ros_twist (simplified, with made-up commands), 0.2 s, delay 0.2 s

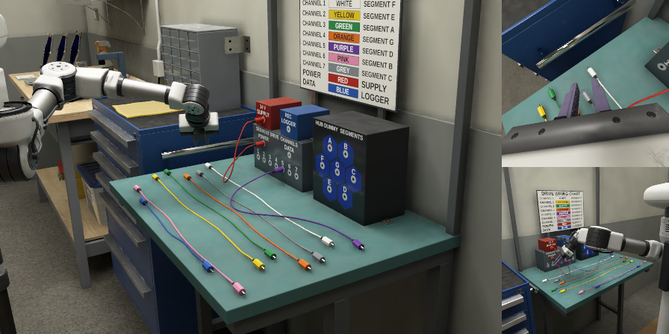R 682 438 115, 8 70 -71, 99 -11 1, 23. Base. Camera 569 -1188 563, 15 94 -32, 98 -17 -4

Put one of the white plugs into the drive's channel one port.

twist: {linear: {x: 0.042, y: 0.081, z: -0.089}, angular: {x: 0.03, y: 0.01, z: 0.63}}
gripper: {position: 0.023}
cmd_vel: {linear: {x: 0.000, y: 0.000}, angular: {z: 0.00}}
